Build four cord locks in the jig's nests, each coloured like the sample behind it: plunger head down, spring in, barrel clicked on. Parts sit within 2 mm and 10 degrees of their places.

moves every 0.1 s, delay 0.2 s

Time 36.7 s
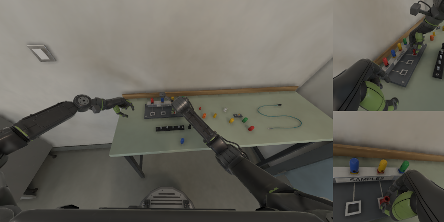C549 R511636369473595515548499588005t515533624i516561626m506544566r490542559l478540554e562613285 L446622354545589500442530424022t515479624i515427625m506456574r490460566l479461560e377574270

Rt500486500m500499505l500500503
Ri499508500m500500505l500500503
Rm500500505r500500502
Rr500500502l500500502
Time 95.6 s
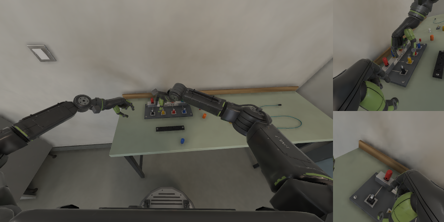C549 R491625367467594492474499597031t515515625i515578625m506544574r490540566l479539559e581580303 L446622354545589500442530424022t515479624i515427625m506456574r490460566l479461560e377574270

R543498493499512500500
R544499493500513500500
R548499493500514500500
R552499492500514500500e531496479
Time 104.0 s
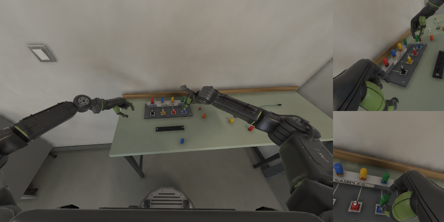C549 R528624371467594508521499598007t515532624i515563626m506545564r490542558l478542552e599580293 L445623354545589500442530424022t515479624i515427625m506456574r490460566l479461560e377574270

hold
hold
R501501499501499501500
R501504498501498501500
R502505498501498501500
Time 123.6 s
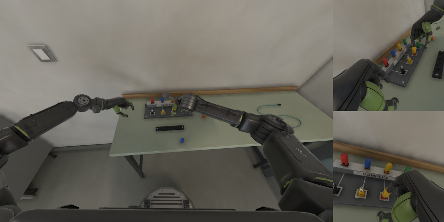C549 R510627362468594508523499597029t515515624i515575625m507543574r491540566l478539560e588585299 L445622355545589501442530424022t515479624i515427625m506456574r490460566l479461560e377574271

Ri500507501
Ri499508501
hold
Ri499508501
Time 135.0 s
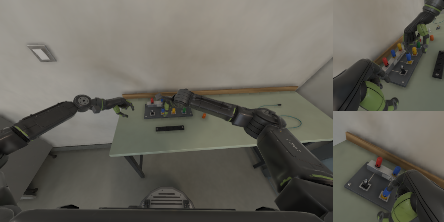C549 R495627359470595495486501599032t515515625i515580625m506543574r490540566l479539560e582581302 L445622354545589500442530424022t515479624i515427625m506456574r490460566l479461560e377574270

R501512497
R501514497
R502517497
R502519496
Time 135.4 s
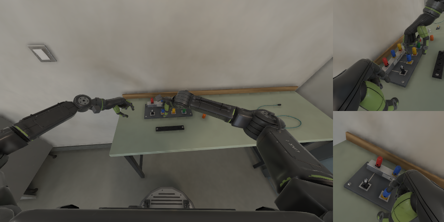C549 R495627360469595497486499599030t515515625i516577625m506543574r490540566l479539560e582582302 L445622354545589501442530424022t515479624i515427625m506456574r490460566l479461560e377574271

R502520496i499503501
Ri498503501
hold
Ri498504501
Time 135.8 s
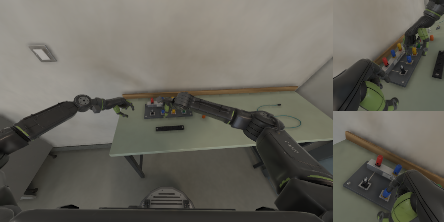C549 R495629361469595497486498599030t515515625i515577625m506543574r490540566l479539560e582583302 L445622355545589501442530424022t515479624i515427625m506456574r490460566l479461560e377575271

R502515496i499504501
R502513496
R502509496i499504501
R501505497i499504501
R500500499
R501494499
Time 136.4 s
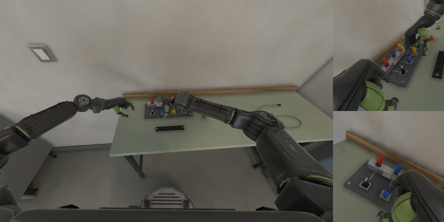C549 R495629360469595496486499599031t515515625i515578626m506543574r490540566l479539560e582583302 L445622355545589500442530424022t515479624i515427625m506456574r490460566l479461560e377574271

R505487499
R513482498499503500500i500500499e510489500
R525485494500510501500i500498500e518492495
R537490491500515501500i501498500
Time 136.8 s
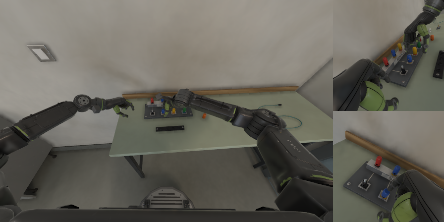C549 R497624359470595495488502599032t515515625i514581626m506543574r490540566l479539560e584580301 L446622354545589500442530424022t515479624i515427625m506456574r490460566l479461560e377574269

R548494489500515500500
R549495490500514500500
R541497491500515501500
R534498492500516500500e517498488
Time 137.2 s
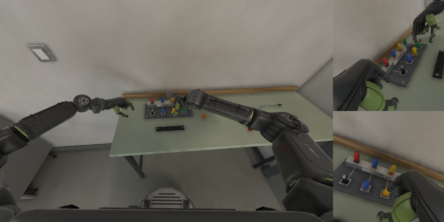C549 R516621356469595502510501599031t515515625i515579626m506543574r490540566l479539560e597579295 L445622354545589501442530424022t515479624i515427625m506456574r490460566l479461560e377574270

R533498492500517500500e515497489
R537499490500518500500e517499486
R542500489500519500500e520499482
R546500489500519500500e520497481
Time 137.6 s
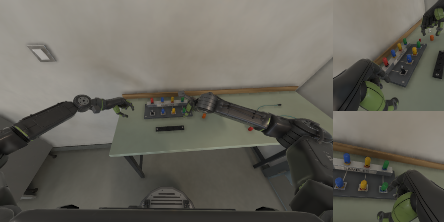C549 R531621353470595510535501594031t515515625i515579626m506543574r490540566l479539560e606579288 L445622354545589500442530424022t515479624i515427625m506456574r490460566l479461560e377574270

R547499489500519500500e520496480
R546499488500518500500e519496479
R545499489501518500500e518494479
R546500489500519500500
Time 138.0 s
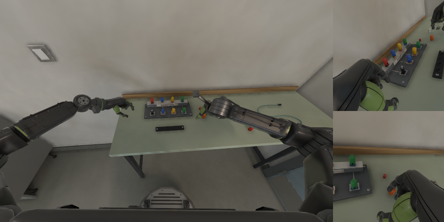C549 R551621349473595519560501580031t515515625i515579626m506543574r490540566l479539560e614577279 L445622354545589500442530424022t515479624i515427625m506456574r490460566l479461560e377574270

R546499489500519500500
R546499489501518500500
R546499489501518500500
R546499489500519500500
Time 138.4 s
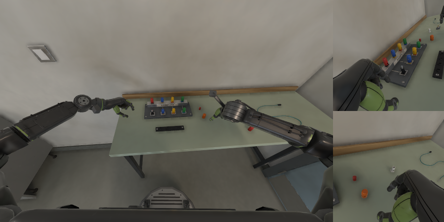C549 R571621345479594526580501560031t515515625i515579626m506543574r490540566l479539560e621575269 L445623354545589500442530424022t515479624i515427625m506456574r490460566l479461560e377574270

R545499489500519500500
R542499490500518500500
R534500491500518500500e505494492
R530500492501518499500e503495496
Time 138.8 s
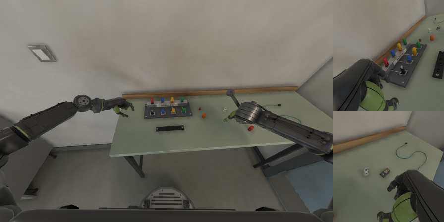C549 R591621341487594531594501535031t515515625i515579626m506543574r490540566l479539560e626571261 L445623354545589500442530424022t515479624i515427625m506456574r490460566l479461560e377574270

R533501492501517499500
R540504490500516500500
R545508489500515500500
R545510489500515499500
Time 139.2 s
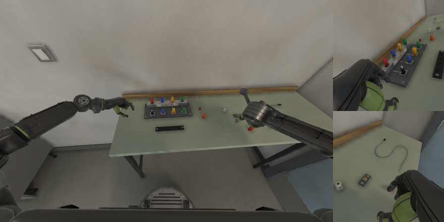C549 R606622337496594534599501510031t515515625i515579626m506543574r490540566l479539560e628569257 L445622354545589500442530424022t515479624i515427625m506456574r490460566l479461560e377574270

R539511491500514500500
R528511495501512500500
R515512499
R504510501
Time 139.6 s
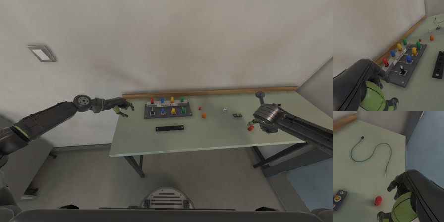C549 R623627334503594535599501489031t515515625i515579626m506543574r490540566l479539560e629568253 L445622354545589501442530424022t515479624i515427625m506456574r490460566l479461560e376574270

R500505500
hold
hold
hold
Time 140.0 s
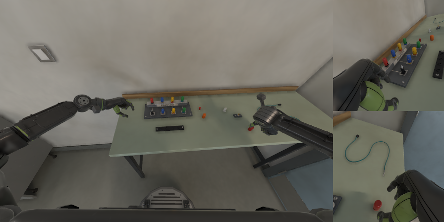C549 R624631335504594535599501488031t515515625i515579626m506543574r490540566l479539560e629569254 L445622354545589500442530424022t515479624i515427625m506456574r490460566l479461560e377574270

hold
hold
R499498500
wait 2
R499499499
hold
R499501500t500505500i500495500
R499506501
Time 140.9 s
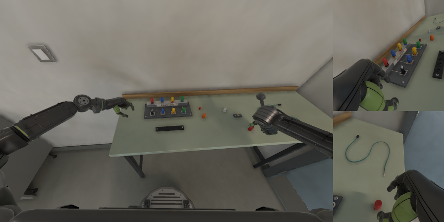C549 R624630335503594535599501488031t515515625i515579626m506543574r490540566l479539560e629569254 L445622354545589500442530424022t515479624i515427625m506456574r490460566l479461560e377574270

R499511503t500505500i500494500
R500515504t500505500i500493500
R500515504499500499500t500505500i500494500
R500512503t500505500i500493500
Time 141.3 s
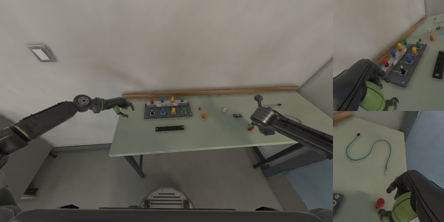C549 R624635337503594535599501488022t515521625i515572626m506543574r490540566l479539560e628571256 L445622354545589500442530424022t515479624i515427625m506456574r490460566l479461560e377574270

R500507502t500505500i500493500
Rt500506500i500493500
Rt500506499i500493499
Rt500506499i500493499
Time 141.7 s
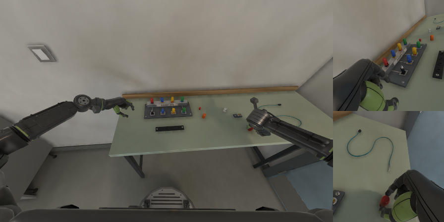C549 R624639338504594534599500488011t515527625i515563626m506543574r490540566l479539560e627574257 L445622354545589500442530424022t515479624i515427625m506456574r490460566l479461560e377574270

Rt500502499i500497499
Rt500506498i501493498m500500499r500500499l500500499
Rt501508498i502492497m500500497r500500497l500500497
Ri501492498l501500497
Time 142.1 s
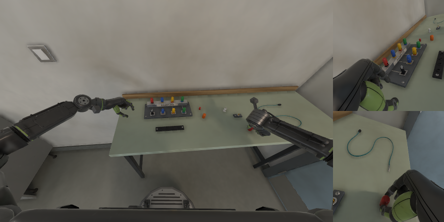C549 R624639338504594534599500488008t515529624i515561626m506543574r490540566l479539559e627574257 L445622354545589500442530424022t515479624i515427625m506456574r490460566l479461560e377574270

Ri501493498m500500497r500500497
Rm500500497r500500497l501501498
Rm500500497r500500497l500500498
R499496499e500496503
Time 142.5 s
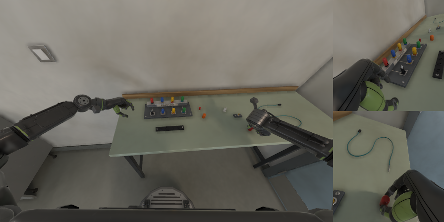C549 R624639338504594534599500488007t515530624i516560626m506544570r490540562l479540556e627574257 L445622354545589500442530424022t515479624i515427625m506456574r490460566l479461560e377574270

R499488499m500500497r500501497l500500498
R495481500500499501500
R488477501500494501500
R480474503500488500500m500501498r499501499l500501499
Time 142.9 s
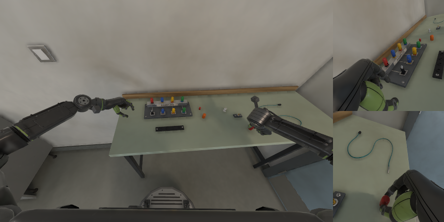C549 R623635338504594534599500489008t515530624i516560626m506544567r491541559l479540553e627571257 L445622354545589500442530424022t515479624i515427625m506456574r490460566l479461560e377574270

R471472504500485500500
R463472506500484500500
R457474508500484500500
R456480508500484500500
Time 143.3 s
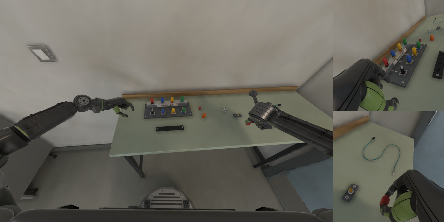C549 R611623340497594534600500509008t515530624i516560626m506545565r490541558l478541553e628569257 L445622354545589500442530424022t515479624i515427625m506456574r490460566l479461560e377574270

R463488507500483500500
R471494506500482500500
R476497505501482500500
R474498505501481500500e499498503
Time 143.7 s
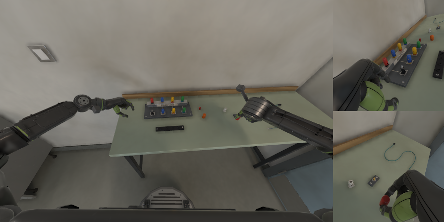C549 R595618343489594532594500534008t515530624i516560626m506545565r490542558l478541553e627570261 L445623354545589500442530424022t515479624i515427625m506456574r490460566l479461560e377574270

R467500506500481500500e496499510
R460499508500481501500e493505514
R458499509500481501500e491508516
R459499508500482500500
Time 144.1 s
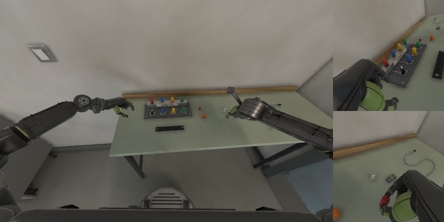C549 R580618346480594528580500559008t515530624i516560626m506545565r490542558l478541553e625570265 L445622354545589500442530424022t515479624i515427625m506456574r490460566l479461560e377574270

R459499508500482500500
R459499508500481500500
R459499509501481500500
R459499509501482500500
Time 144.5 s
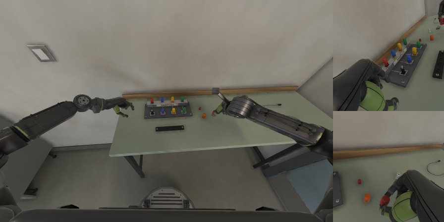C549 R562617350473594521561500580008t515530624i516560626m506545565r490542558l478541553e620574272 L445622354545589500442530424022t515479624i515427625m506456574r490460566l479461560e377574270

R459499508500482500500e485503520
R458499508500481501500e484502520
R459498509500481501500e483502520
R459499508500481500500e481502521
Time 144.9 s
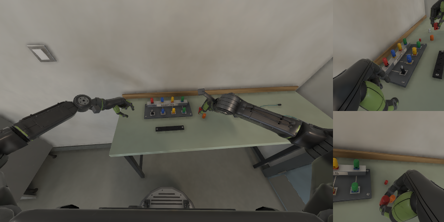C549 R543618354468594513536499593008t515530624i516560626m506545565r490542558l478541553e614576281 L445623354545589501442530424022t515479624i515427625m506456574r490460566l479461560e377574270

R459498509501482500500
R459499508501482500500
R459499508500481500500
R458499509500481501500
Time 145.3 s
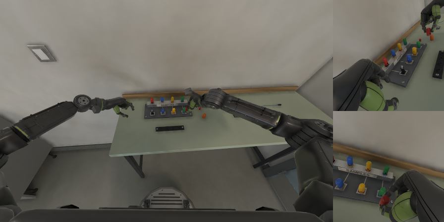C549 R525618358466594504508499600008t515530624i516560626m506545565r490542558l478541553e605577290 L445622354545589500442530424022t515479624i515427625m506456574r490460566l479461560e377574270

R458499509501482501500
R463499507501482500500
R473499505500482500500e481493514
R477499505500482500500
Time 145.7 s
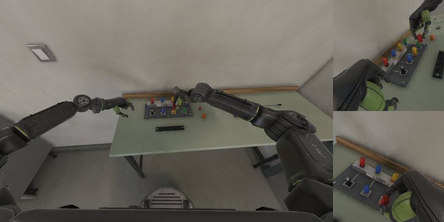C549 R507618361467594494480499598008t515530624i516560626m506545565r490542558l478541553e593577298 L445622354545589500442530424022t515479624i515427625m506456574r490460566l479461560e377574270

R470499507501483501500
R459501508501484501500
R453504509500485500500
R455505508500485500500
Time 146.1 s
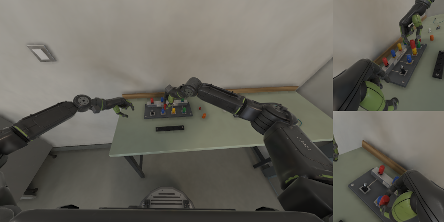C549 R493618364469594486455499589008t515530624i516560626m506545565r490542558l478541553e581575304 L445622354545589500442530424022t515479624i515427625m506456574r490460566l479461560e377574270

R464506506501486500500
R475508504501489500500
R489511501
R498510499
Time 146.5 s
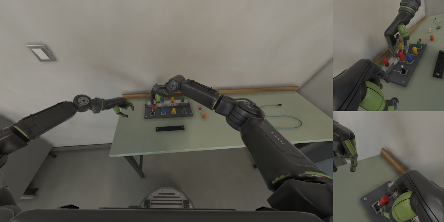C549 R477621367473594479438499578008t515530624i516560626m506545565r490542558l478541553e563577308 L446622354545589500443530424022t515479624i515427625m506456574r490460566l479461560e377574269

R501506499501500500500
hold
R501499499
hold
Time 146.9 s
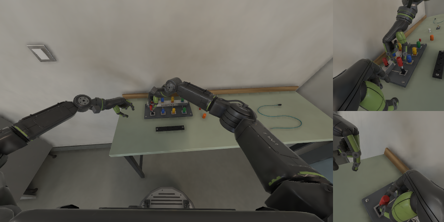C549 R476625368473594480437499578008t515530624i516560626m506545565r490542558l478541553e561578308 L446622354545589501442530424022t515479624i515427625m506456574r490460566l479461560e377574270

hold
hold
R503498498
hold
hold
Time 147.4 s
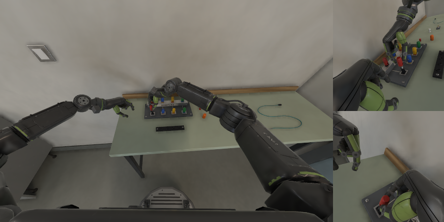C549 R476625368473594480437499578008t515530624i516560626m506545565r490542558l478541553e562578308 L446622354545589500442530424022t515479624i515427625m506456574r490460566l479461560e377574270

hold
R502500499500498502500
R502502499500496503500
R502504499500496502500
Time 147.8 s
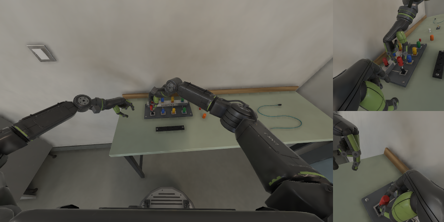C549 R476624368473594480437499577008t515530624i516560626m506545565r490542558l478541553e562579308 L446622354545589500442530424022t515479624i515427625m506456574r490460566l479461560e377574270

R501504498500497501500
R501505498
R501507498
R501507498
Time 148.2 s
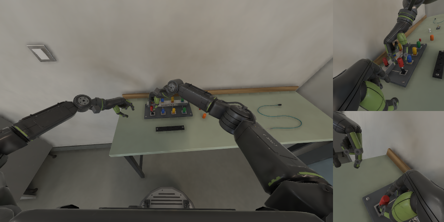C549 R477627367472593478433497574008t515530624i516560626m506545565r490542558l478541553e561581307 L446622354545589500442530424022t515479624i515427625m506456574r490460566l479461560e377574270

R501506499
hold
hold
hold
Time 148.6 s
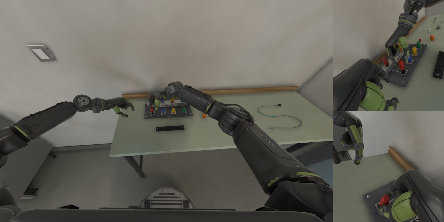C549 R476630368471593478433497574008t515530624i516560626m506545565r490542558l478541553e561582307 L446622354545589500442530424022t515479624i515427625m506456574r490460566l479461560e377574270

hold
hold
R501500498t501504499i501496499
Rt500501500i500499500
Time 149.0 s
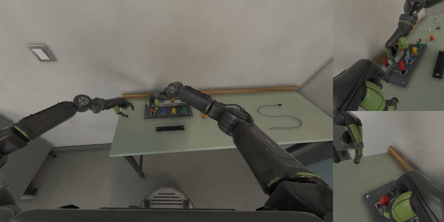C549 R476630368472593478433497574008t515530624i516560626m506545565r490542558l478541553e561582307 L446622354545589500442530424022t515479624i515427625m506456574r490460566l479461560e377574270

Rt500498500i500502500
R502499499t500496500i500504500
R502494499t500491500i500511500m500500502r500500502l500499501
R501487498t500486500i499517500m500499505
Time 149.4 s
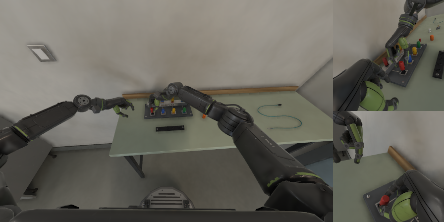C549 R477630367472593478433497574011t515527624i516562626m506545565r490542558l478541553e561582307 L446622354545589500442530424022t515479624i515427625m506456574r490460566l479461560e377574270

R502483497t500490500i499513500m500500504l501498503e505489503
R505483494t500495500m500500505r500500502l501499505
R510487490m500499505
R512493485m500499504r500500502
